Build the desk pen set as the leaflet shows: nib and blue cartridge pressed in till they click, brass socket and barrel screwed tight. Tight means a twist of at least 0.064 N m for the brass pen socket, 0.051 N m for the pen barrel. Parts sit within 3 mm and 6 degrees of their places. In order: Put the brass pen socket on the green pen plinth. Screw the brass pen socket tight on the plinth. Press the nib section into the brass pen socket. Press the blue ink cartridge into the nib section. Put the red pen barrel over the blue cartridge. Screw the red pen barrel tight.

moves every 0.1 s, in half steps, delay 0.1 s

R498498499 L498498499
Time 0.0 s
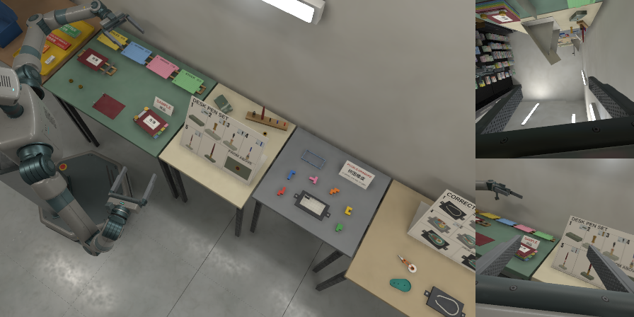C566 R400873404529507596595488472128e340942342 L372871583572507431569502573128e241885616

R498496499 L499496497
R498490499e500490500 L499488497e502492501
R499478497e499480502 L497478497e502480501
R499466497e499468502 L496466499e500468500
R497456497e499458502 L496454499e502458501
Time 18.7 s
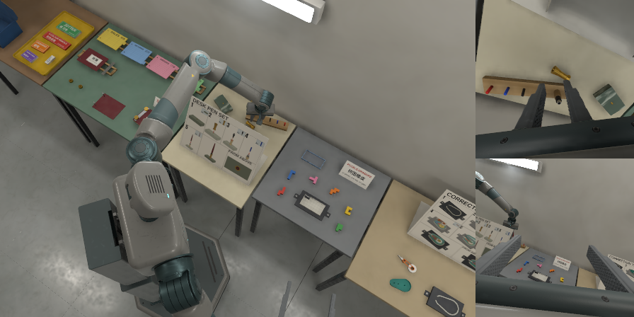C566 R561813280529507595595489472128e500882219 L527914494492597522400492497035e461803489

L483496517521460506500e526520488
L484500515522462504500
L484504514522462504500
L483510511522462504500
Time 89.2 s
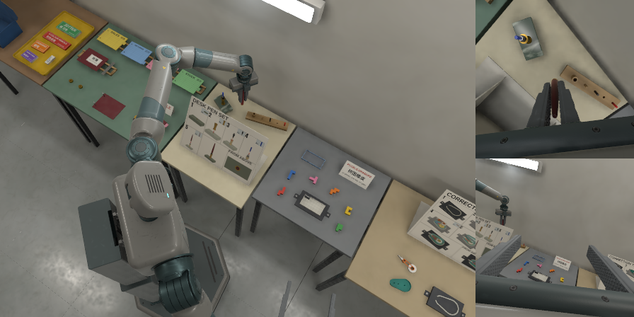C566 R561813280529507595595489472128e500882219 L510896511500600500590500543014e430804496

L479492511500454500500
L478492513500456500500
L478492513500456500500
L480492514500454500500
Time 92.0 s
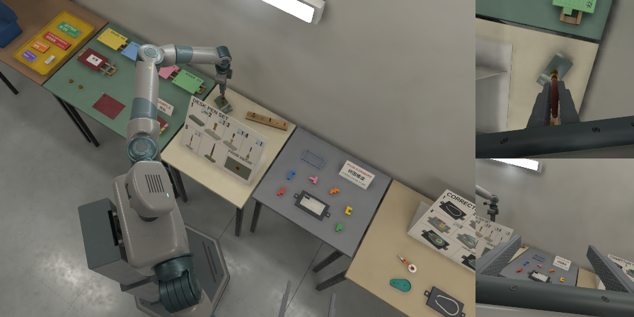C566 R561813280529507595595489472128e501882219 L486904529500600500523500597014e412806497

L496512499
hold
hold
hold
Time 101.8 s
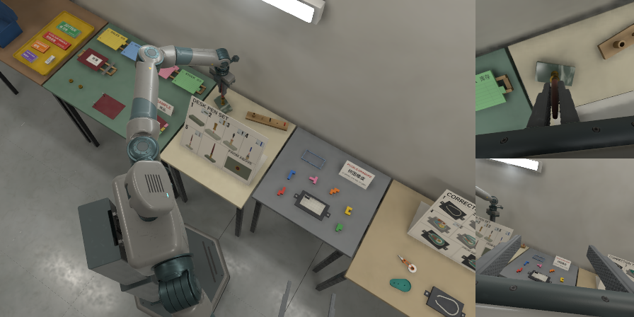C566 R561813280529507595595488472128e500882219 L485906528500600501574500433014e412806497

L499498497500394500500
L500496500500374500500
L498496499500368500500
L498498499500366500500
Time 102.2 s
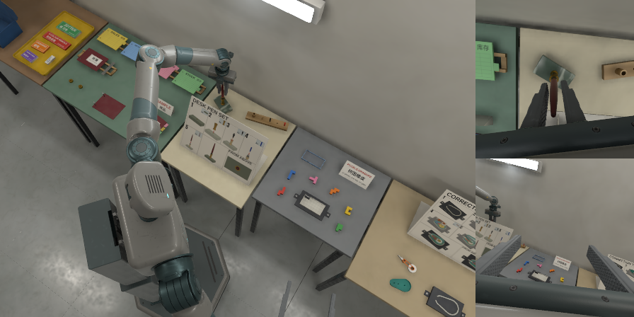C566 R561813280529507595595489472128e501882219 L485906528500600500598500478025e413806497

L498498499500366500500
L498498499500366500500
L498498499500366500500e504496499
L497498497501366498500
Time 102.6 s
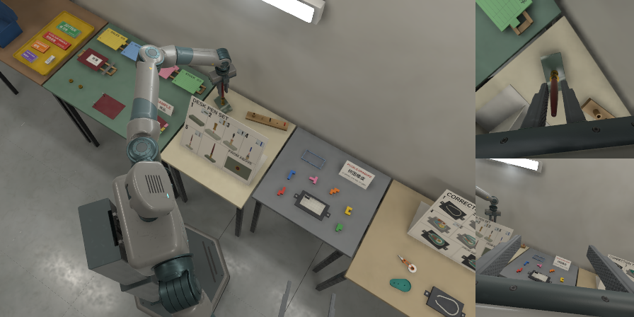C566 R561813280529507595595488472128e501882219 L485906528500600500584500555025e413806497

L499498497501366498500
L497498497501366498500
L498496499500366500500
L498496499500366500500
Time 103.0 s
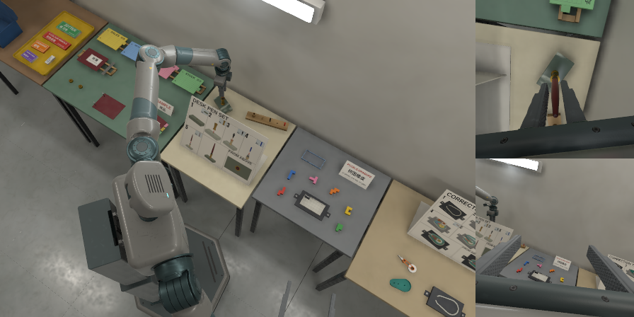C566 R561813280529507595595488472128e500882219 L485906528500600500518500598025e413806497

L499498497500366500500e506494502
L499498497500366500500
L499496497500366500500
L499496497500366500500
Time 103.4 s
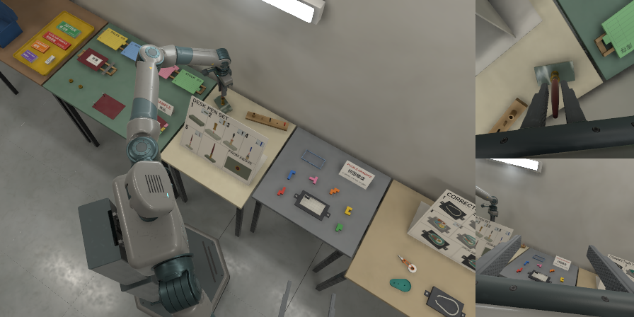C566 R561813280529507595595489472128e501882219 L485906528500600500442500581025e413806497

L499498497501366498500
L499498497500366500500
L497498497500366500500
L499498497500366500500e508498501
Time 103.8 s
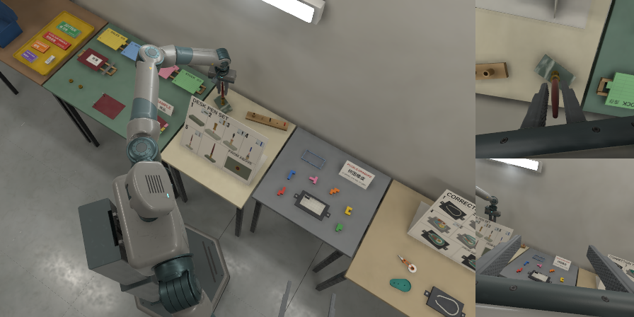C566 R561813280529507595595489472128e501882219 L485906528500600500401500514025e412806497

L499498497500390500500
L498498499500434500500
L498498499500496500475
L498498499500560500500
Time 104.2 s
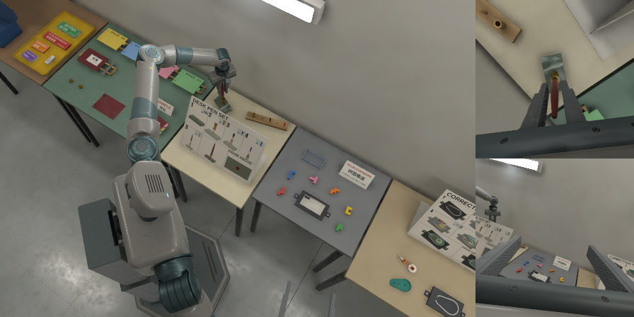C566 R561813280529507595595488472128e500882219 L485906528500600500412500453025e413806497

L499498497500604500500
L499498497502626501500
L499500497501632498500e504498501
L498500499501634498500
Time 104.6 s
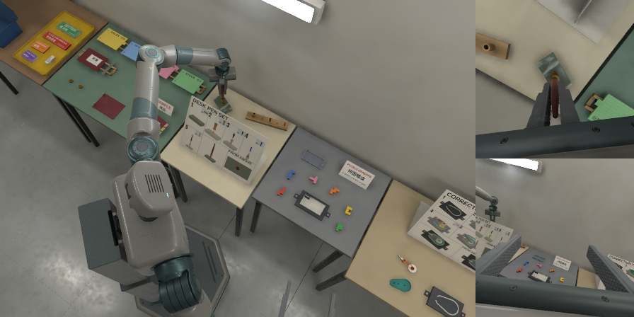C566 R561813280529507595595489472128e500882219 L485906528500600500400500496014e413806497

L500502500501634498500
L501502498500634500500
L501502498500634500500
L501502498500634500500
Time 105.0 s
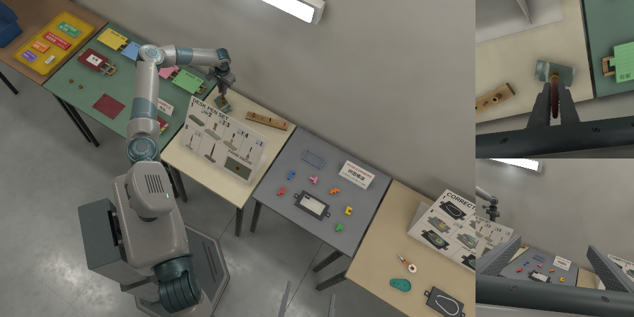C566 R561813280529507595595489472128e500882219 L485906528500600500428499569014e413806497

L501502498498634499500e502496501
L501502498498634499500
L501502498498634499500
L501502498498634499500
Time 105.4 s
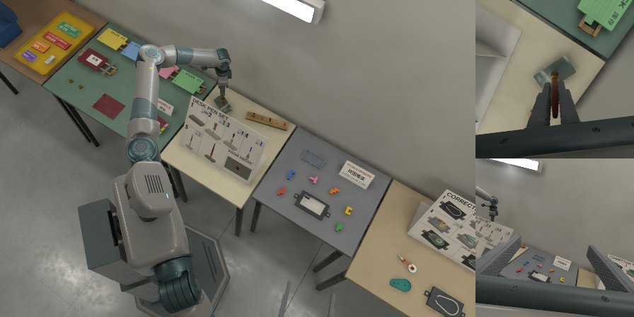C566 R561813280529507595595488472128e501882219 L485906528500600501489499599014e413806497

L501502496498634499500
L501502496498634499500
L501502496500634500500
L501502496498634499500e504498499
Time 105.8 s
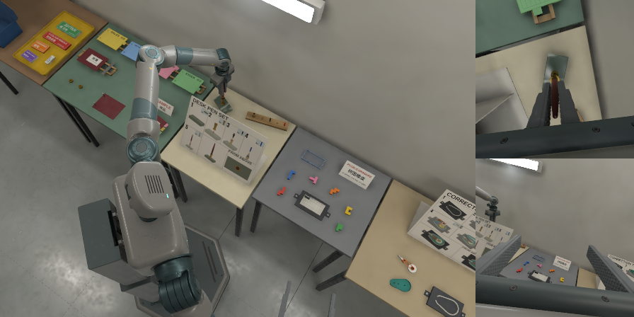C566 R561813280529507595595488472128e501882219 L485906529500600501572500570014e413806497

L499502496498634499500
L499500496498634499500
L499500496500634500500
L500498494500634500500
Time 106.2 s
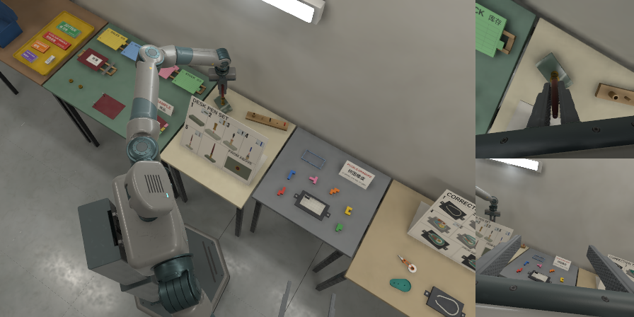C566 R561813280529507595595488472128e500882219 L485906529500600500600500497014e413806497

L499498496500610500500
L499498496500568500500
hold
hold
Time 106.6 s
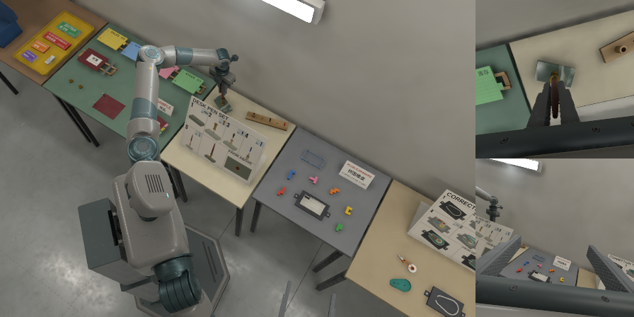C566 R561813280529507595595489472128e500882219 L485906528500600501576500436014e412807497

hold
hold
L499498496500454500510e510496502
L499498496498408499500
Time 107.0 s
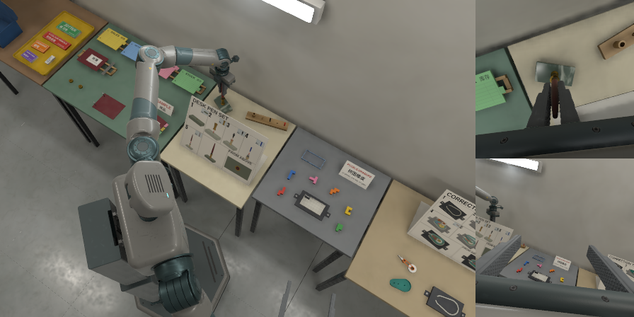C566 R561813280529507595595488472128e500882219 L485906528500600501574500433014e412807497

L499498497498374499500
L498498499500362500500
L498496499500360500500
L498496499500362500500e504496501
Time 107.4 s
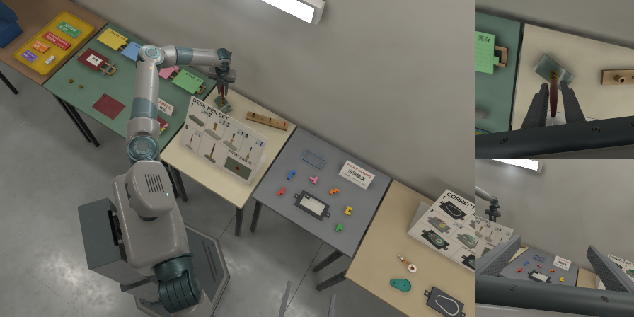C566 R561813280529507595595489472128e500882219 L485906528500600500599500490024e413806497

L498496499500362500500
L498496499500362500500
L499498497500360500500
L499498497501360498500
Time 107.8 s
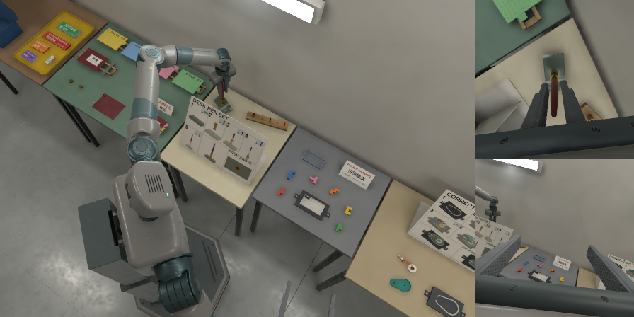C566 R561813280529507595595489472128e501882219 L485906528500600500575500567024e413806497

L496498499501362498500
L496498499500362500500e504494501
L496498499500362500500
L501496498500362500500
